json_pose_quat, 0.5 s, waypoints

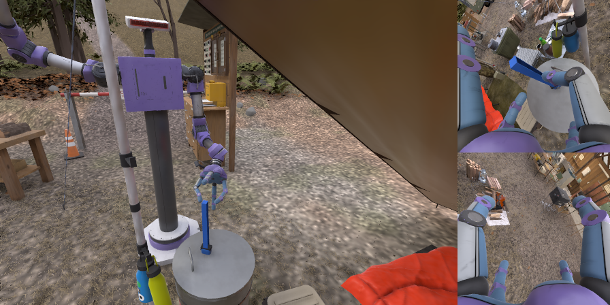R 466 -697 1536, 62 -63 -47, -73 -68 -4, 195, tips 0 -110 179, 109 0 179, 0 109 179, -109 0 179. L 675 164 786, 73 -42 -54, -50 -87 0, 54, tips 0 37 179, 143 0 160, 0 -37 179, -146 0 158. Camera 1481 -53 1345, -87 34 -36, 36 93 1
{"right": {"position": [0.466, -0.697, 1.536], "rotation": [0.189, 0.780, -0.353, 0.481], "gripper": 0.195, "thumb": [0.000, -0.110, 0.179], "index": [0.109, 0.000, 0.179], "middle": [0.000, 0.109, 0.179], "ring": [-0.109, 0.000, 0.179]}, "left": {"position": [0.675, 0.164, 0.786], "rotation": [0.123, 0.848, -0.227, 0.462], "gripper": 0.054, "thumb": [0.000, 0.037, 0.179], "index": [0.143, 0.000, 0.160], "middle": [0.000, -0.037, 0.179], "ring": [-0.146, 0.000, 0.158]}}

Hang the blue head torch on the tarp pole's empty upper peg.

{"left": {"position": [0.732, 0.131, 0.741], "rotation": [0.132, 0.844, -0.242, 0.460], "gripper": 0.055, "thumb": [0.000, 0.038, 0.179], "index": [0.145, 0.000, 0.158]}}
